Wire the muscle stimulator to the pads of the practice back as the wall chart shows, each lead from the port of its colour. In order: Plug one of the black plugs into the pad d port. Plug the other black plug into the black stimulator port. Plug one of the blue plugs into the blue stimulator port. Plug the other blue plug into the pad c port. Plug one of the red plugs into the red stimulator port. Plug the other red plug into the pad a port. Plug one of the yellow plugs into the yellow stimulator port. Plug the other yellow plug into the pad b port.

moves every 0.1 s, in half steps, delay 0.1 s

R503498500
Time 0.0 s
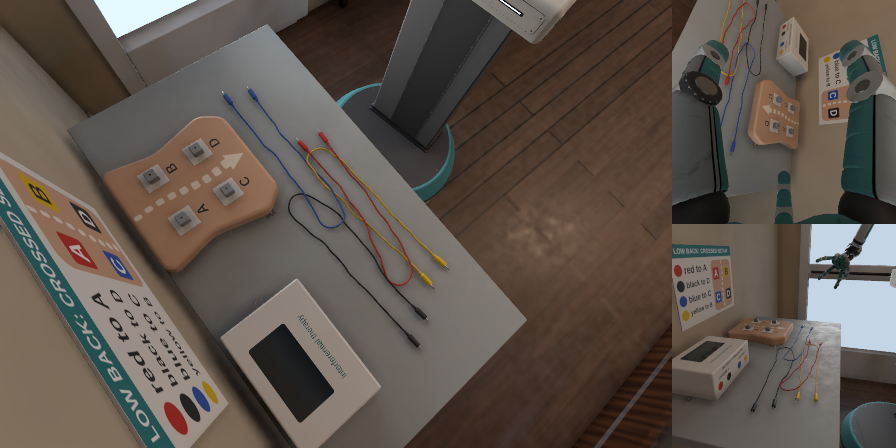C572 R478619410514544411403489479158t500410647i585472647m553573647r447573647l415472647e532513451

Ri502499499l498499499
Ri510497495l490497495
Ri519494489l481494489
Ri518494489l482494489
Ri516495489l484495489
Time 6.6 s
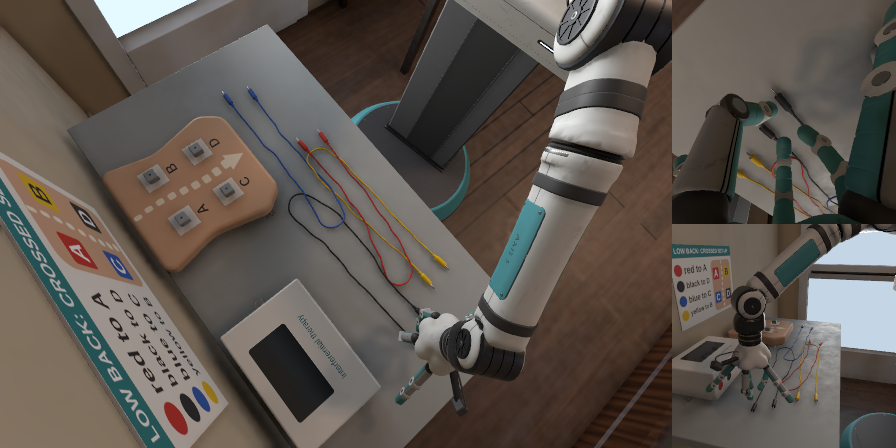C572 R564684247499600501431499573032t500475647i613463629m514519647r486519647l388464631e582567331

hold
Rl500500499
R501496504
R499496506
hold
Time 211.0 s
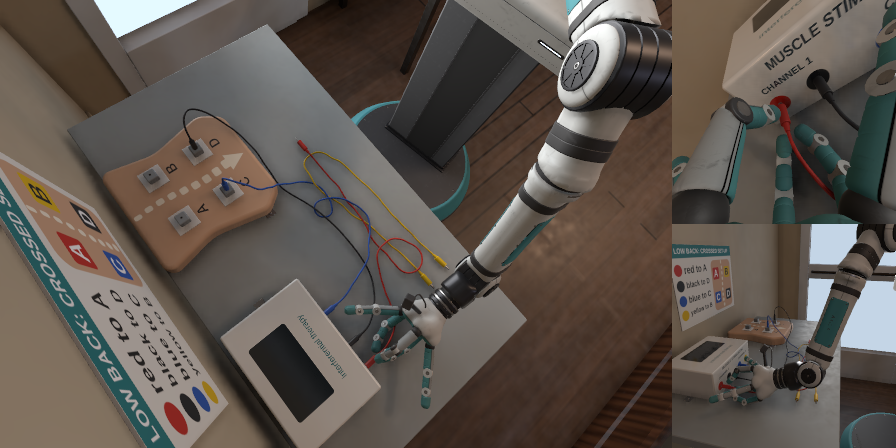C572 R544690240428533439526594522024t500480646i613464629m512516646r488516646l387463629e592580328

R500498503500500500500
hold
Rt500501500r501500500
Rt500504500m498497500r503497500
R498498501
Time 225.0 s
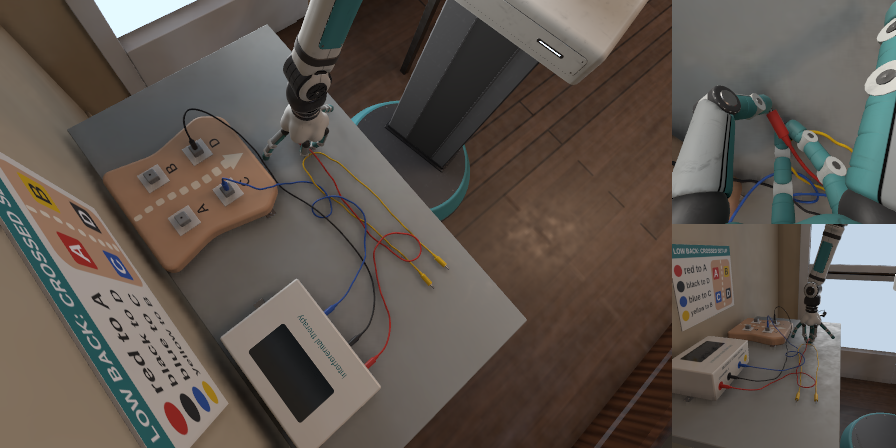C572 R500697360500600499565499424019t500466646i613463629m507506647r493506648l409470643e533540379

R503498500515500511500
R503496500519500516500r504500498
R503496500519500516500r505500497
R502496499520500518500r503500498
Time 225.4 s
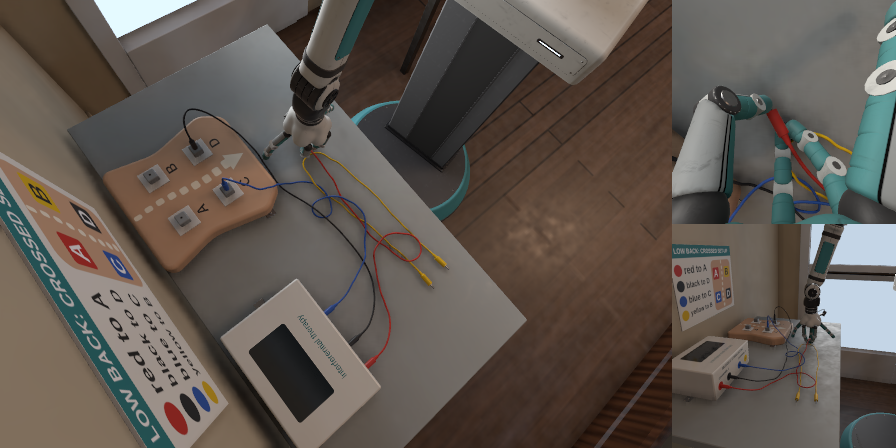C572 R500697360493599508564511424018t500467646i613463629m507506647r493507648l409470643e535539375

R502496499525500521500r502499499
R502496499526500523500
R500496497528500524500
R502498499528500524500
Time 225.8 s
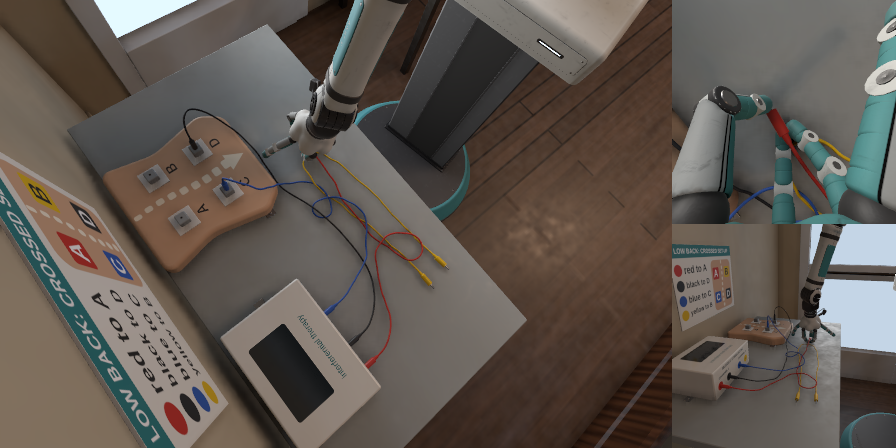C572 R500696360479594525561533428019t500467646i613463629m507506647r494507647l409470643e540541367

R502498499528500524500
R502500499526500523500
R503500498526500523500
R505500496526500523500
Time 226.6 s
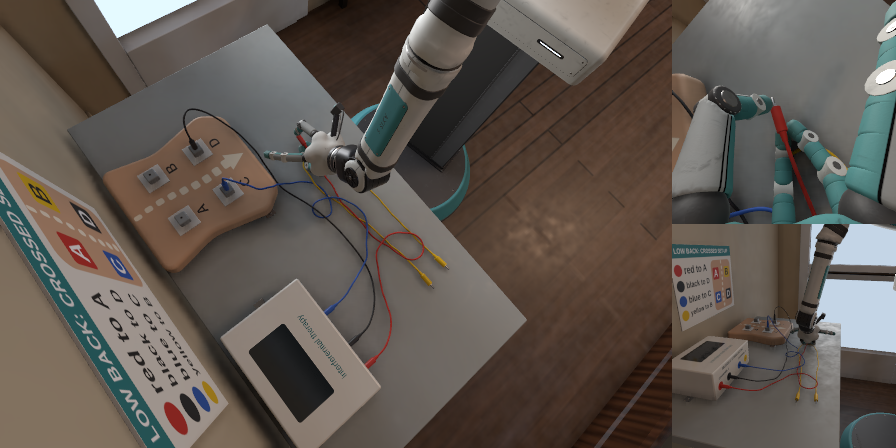C572 R500695360451566557543575450019t500467646i613463629m507506647r494507647l409470643e549557349

hold
hold
hold
hold
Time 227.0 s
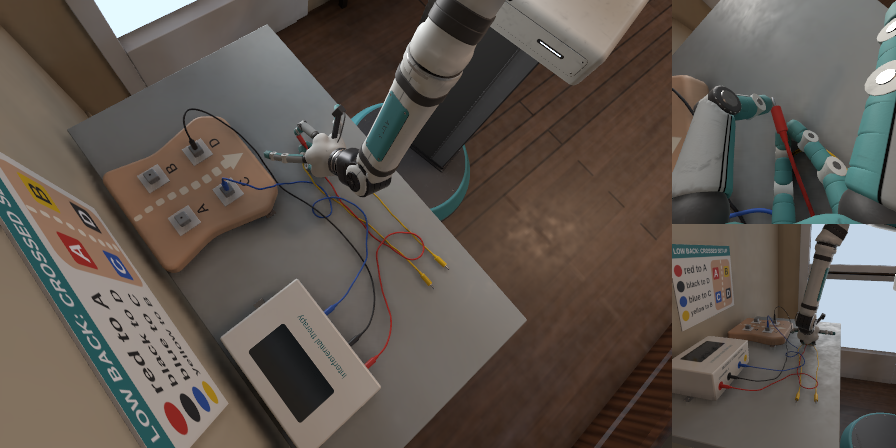C572 R500695360450564559542577451019t500467646i613463629m507506647r494507647l409470643e549558349

hold
hold
Rt500512502
hold
Rt500514500
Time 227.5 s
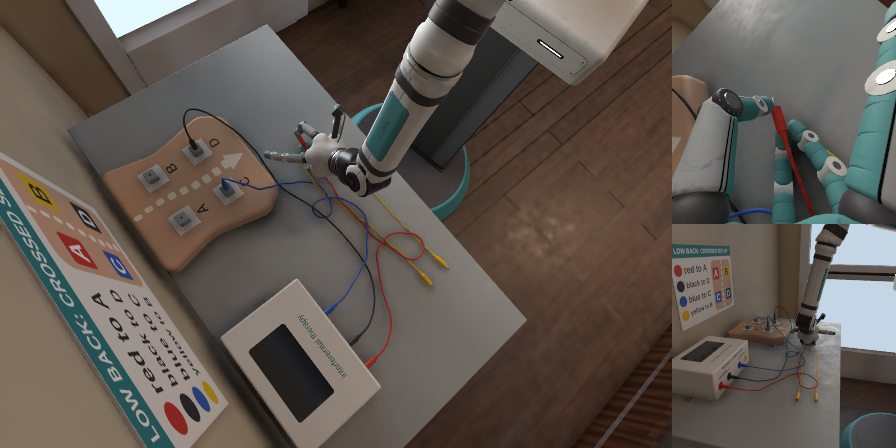C572 R500695360450564558542577451015t500472648i613463629m507506647r494507647l409470643e549558349

Rt500509498
Rt500508498
Rt500509497
Rt500509496r502499499
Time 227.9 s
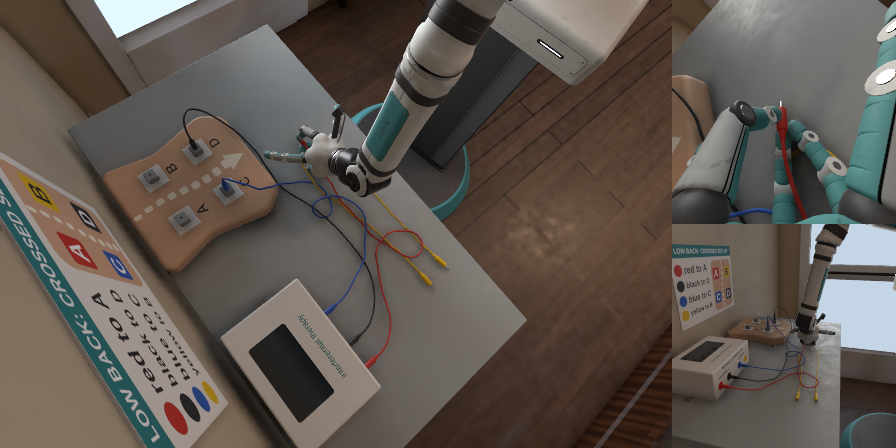C572 R500695360450564558542577451009t500483647i613463629m507507647r494508647l409470643e549558349

Rt500509496m497499499
Rt500506496m495497497
Rt500503498m493494496r504496498
Rt500499498m491492493r506494496
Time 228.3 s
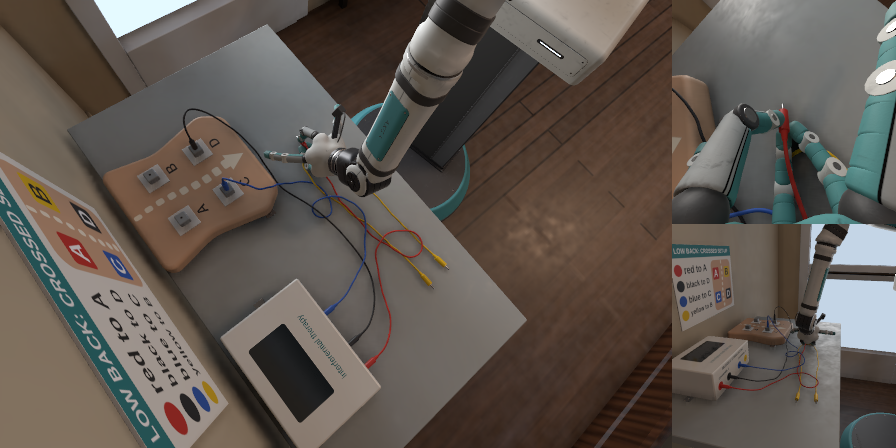C572 R500695360450564558542577451008t500487645i613463629m507509648r493509648l409470643e549558349

Rt500497500m490489492
Rt500496501m489489491r504497498
Rt500497501m493493495r503499499
Rt500500501m498499499r503501500
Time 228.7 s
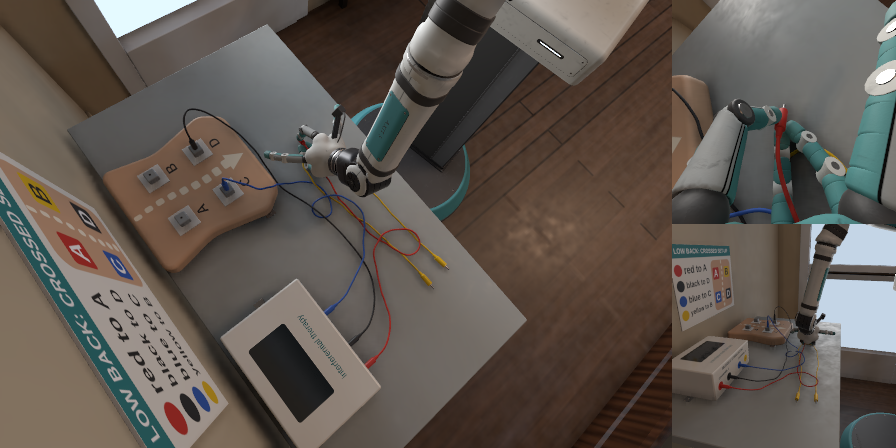C572 R500695360450564558542577451007t500481647i613463629m504505646r492505647l409470643e549558349

Rt500505500m500501500r503501499
Rt500509499m500502501
Rt500511497r503500499
R500498503t500504498m498498499r504497498l479493486
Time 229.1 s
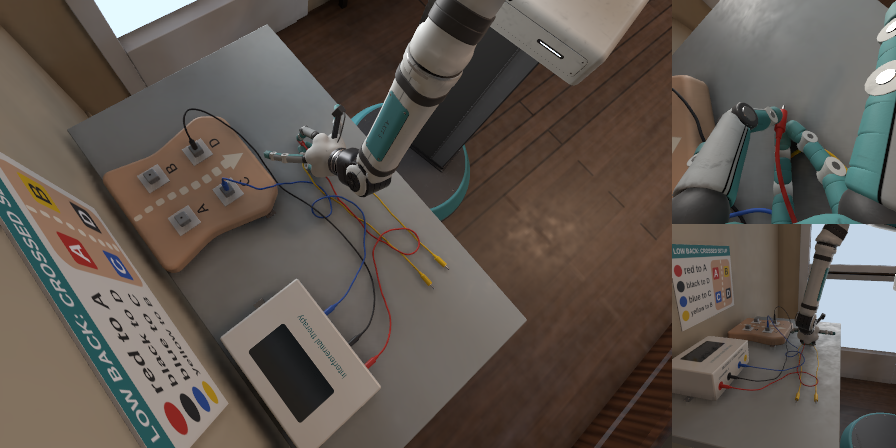C572 R500695360450564558542577451008t500484648i613463629m506507647r492508648l409470643e549558349

Rt500505497i496502504m495494497r507493496l483495490
R500496503t500505497i494502505l491497495
R500492503i494502505l504502503
R501486502i494502505l506502504
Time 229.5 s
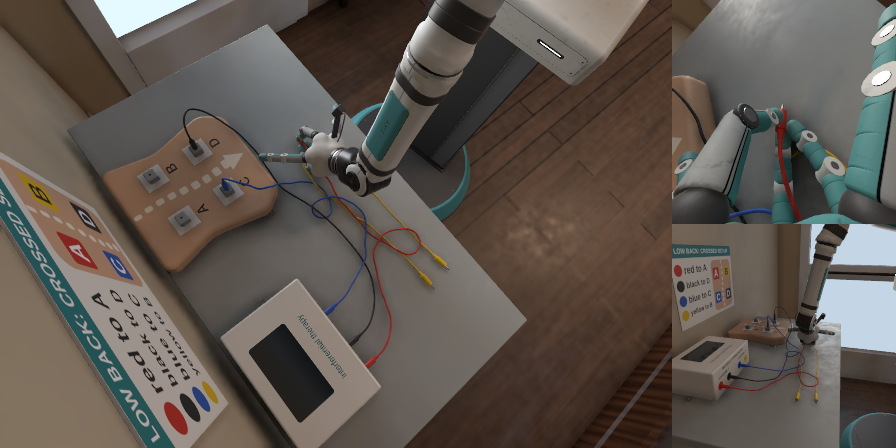C572 R500695360450564558542577451007t500485647i609465633m506506648r493508648l394465635e549558349

R501478502i494502505l505502504
R500474503i494502505l505501503
R500472503
R500474503
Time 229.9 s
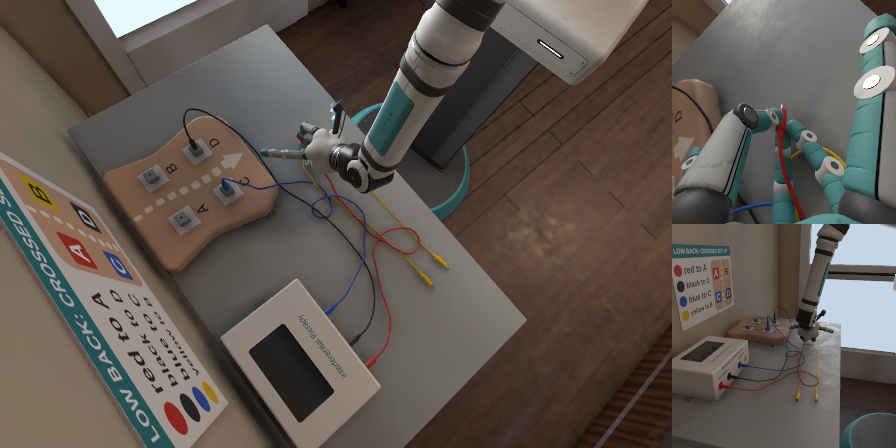C572 R500690360450564558542577451007t500485647i602467638m506506648r493508648l400468640e550554350

hold
Rl501501501
hold
hold
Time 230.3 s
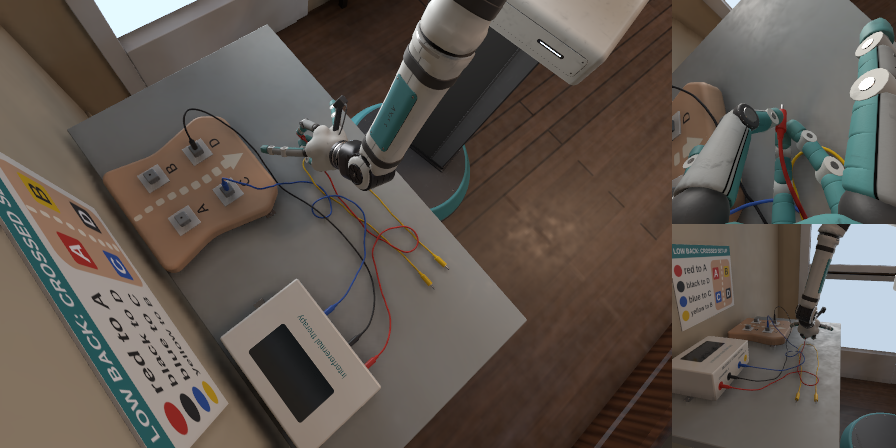C572 R500688360450564558542577451007t500485647i601467639m506506648r493508648l403469641e551551351

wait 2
R501498502
R503498500 B500499500
R504498499 B500498500
R505498496 B500496500
R508498494 B500494500
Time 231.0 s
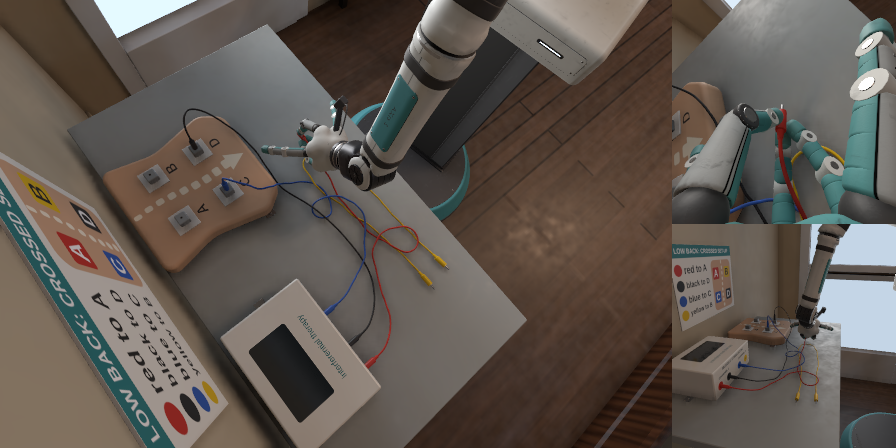C572 R500688360450564559542577451007t500485647i601467639m506506648r493508648l403469641e551551351

R510500493 B500493500
R511500492 B499492500
R515498489 B499491500
R516498488 B500489500
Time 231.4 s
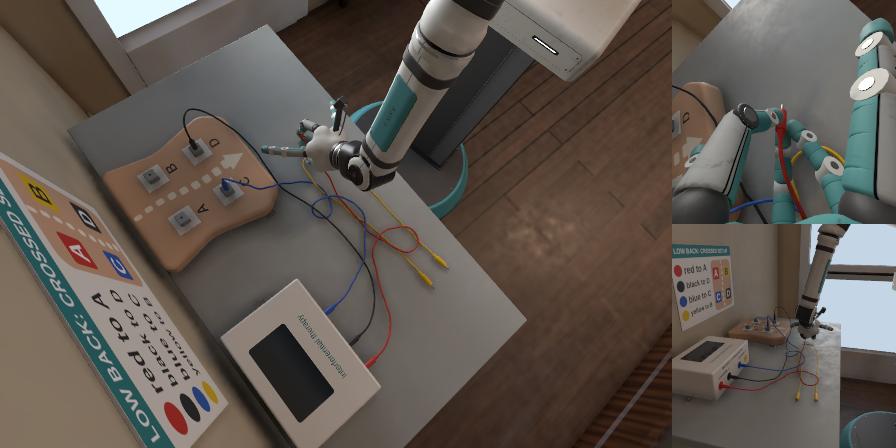C572 R500688360450564559542577451007t500485647i601467639m506506648r493508648l403469641e550551351

R517498485 B500488500
R518500484 B499487500
R521498485 B499486499
R523498484 B499486499
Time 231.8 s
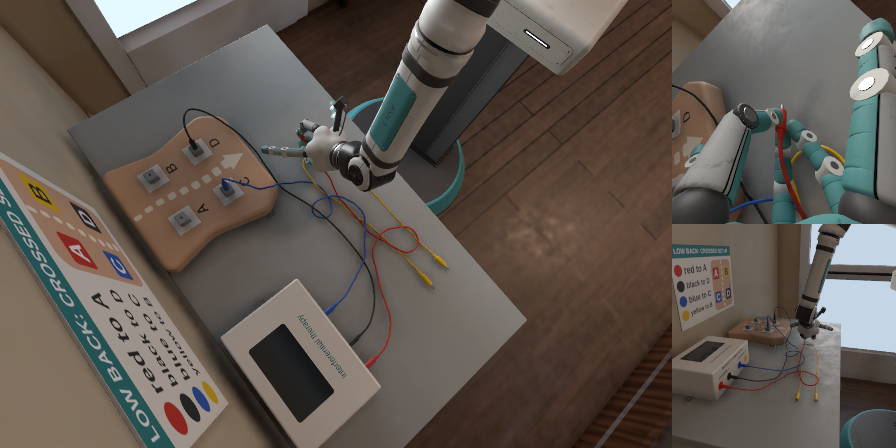C572 R500688360450564559542577451007t500485647i601467639m506506648r493508648l403469641e549552353

R521498482 B500485500
R523498481 B500484500
R523500481 B499484500
R523500481 B499484500
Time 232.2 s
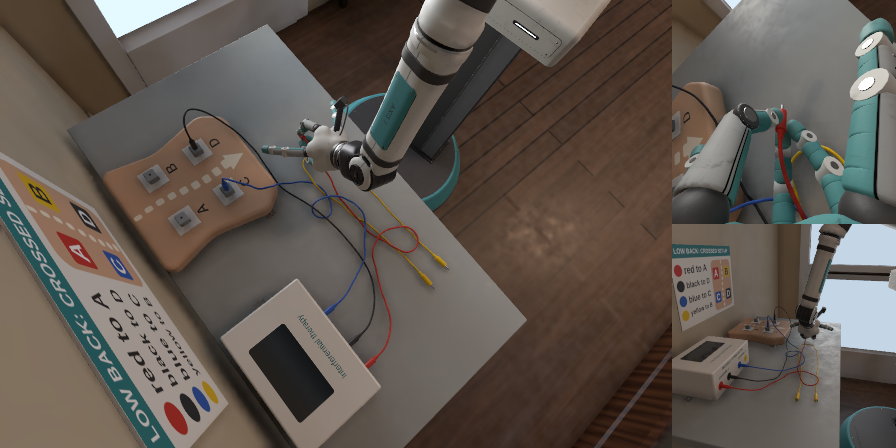C572 R500688360450564559542577451007t500485647i601467639m506506648r493508648l403469641e548552355

R525498480 B499483500
R522498479 B499483500
R523498481 B499484500
R524498482 B500484500
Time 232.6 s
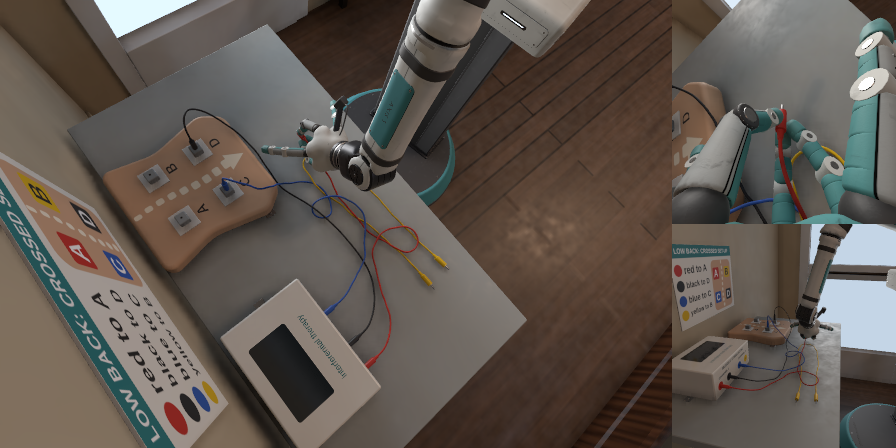C572 R500688360450564559542577451007t500485647i601467639m506506648r493508648l403469641e547553357

R523498481 B500484499
R521498482 B499485499
R520498483 B499486500
R521498485 B499486500
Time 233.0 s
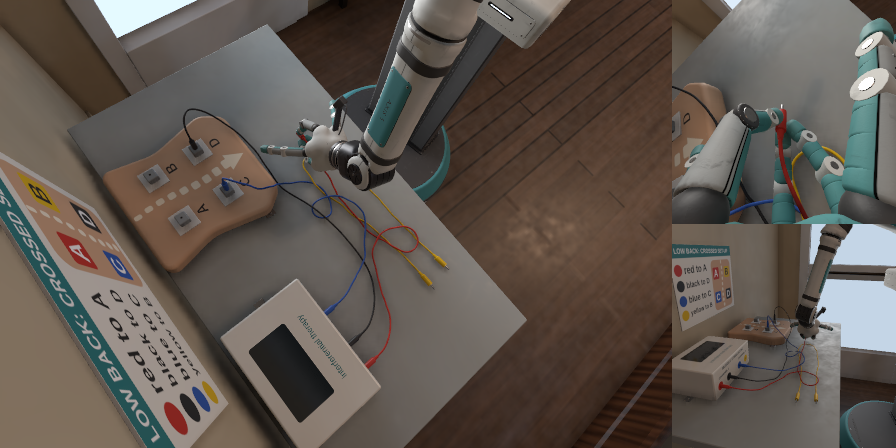C572 R500688360451564559542577451007t500485647i601467639m506506648r493508648l403469641e546553360

R519500486 B499487500
R516500488 B500488500
R513498488 B500490500
R513498488 B500491500
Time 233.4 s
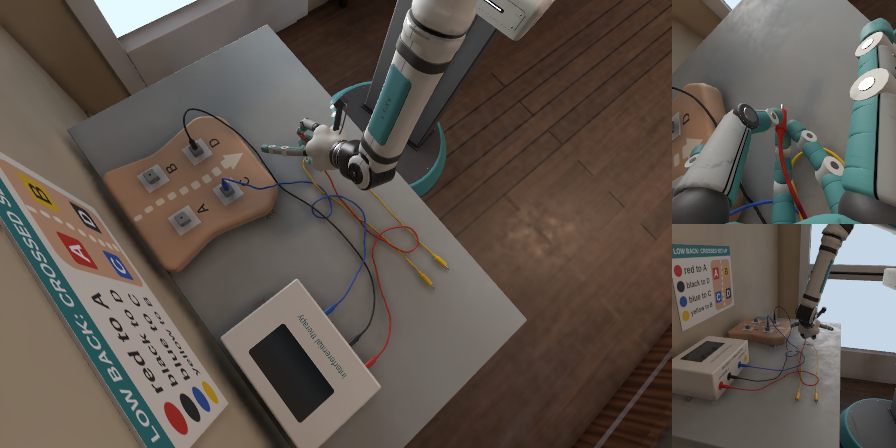C572 R500688360450564559542577451007t500485647i601467639m506506648r493508648l403469641e545554362

R513498491 B499492500
R509498496 B499493500
R506498498 B500495500
R505498496 B500496500
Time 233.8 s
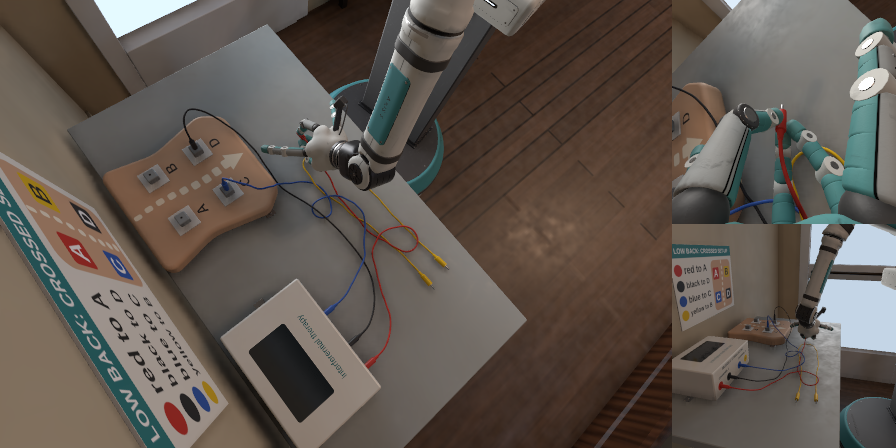C572 R500688360451564559542577451007t500485647i601467639m506506648r493508648l403469641e544555363

hold
R501498502
R501498502
hold
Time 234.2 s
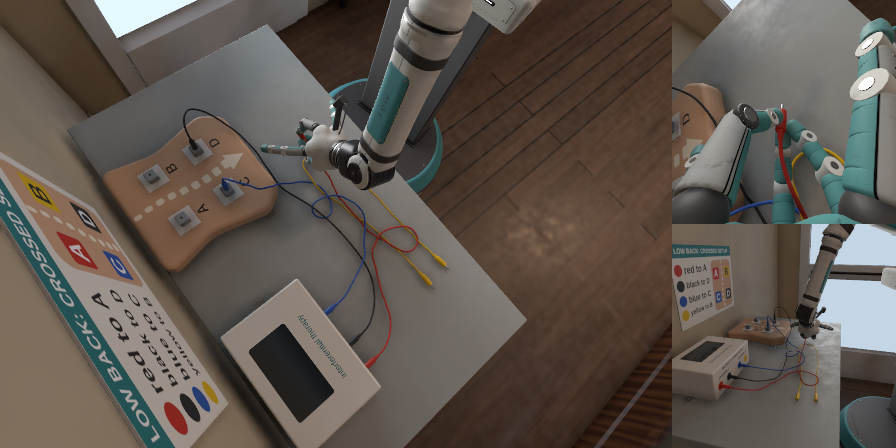C572 R500688360451564559542577451007t500485647i601467639m506506648r493508648l403469641e544555364

hold
hold
R500486500
R500474497
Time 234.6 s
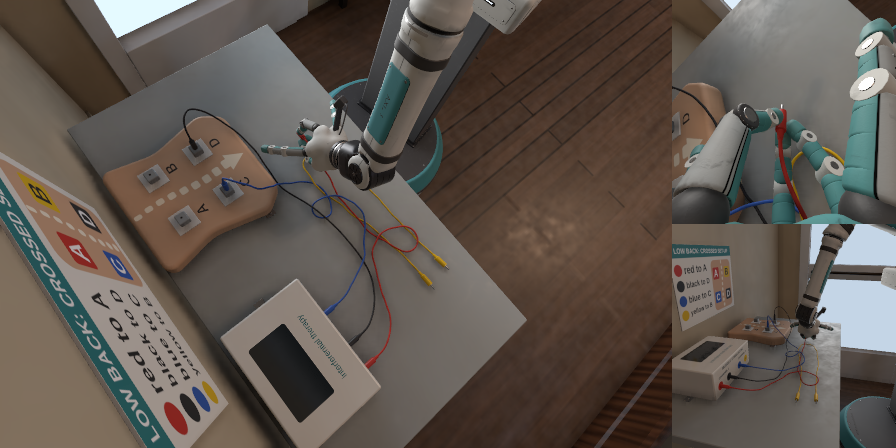C572 R500688360451564559542577451007t500485647i601467639m506506648r493508648l403469641e544555364

R502462489
R502454476497502500500
R505444462490508500500
R505436449483514500500
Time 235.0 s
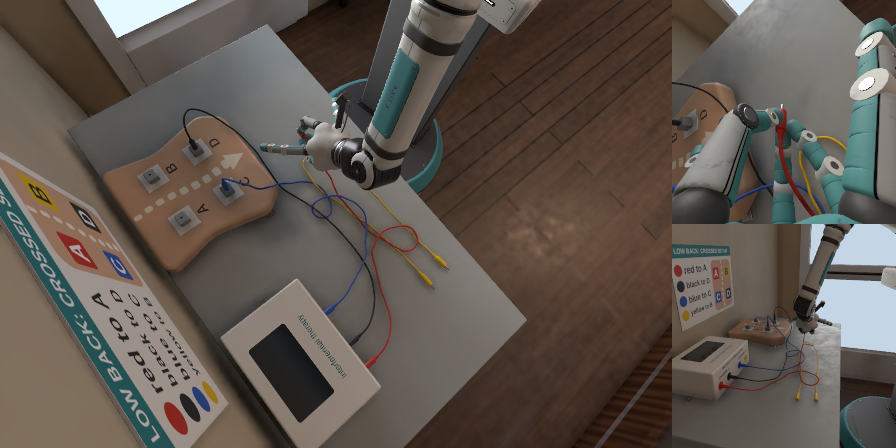C572 R500679356452565558541576449007t500485647i601467639m506506648r493508648l403469641e545549366

R504434440476518498500
R502436434470522497500
R491440433469526498500
R478446429469526498500
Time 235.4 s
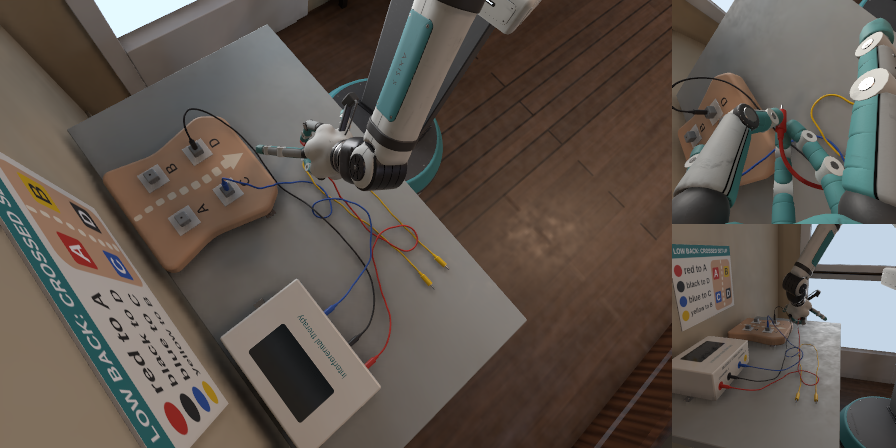C572 R501666342460577551533563430007t500485647i601467639m506506648r493508648l403469641e546539370

R467454430468524496500
R455460431468524496500
R445468434469524498500
R441474436469524498500
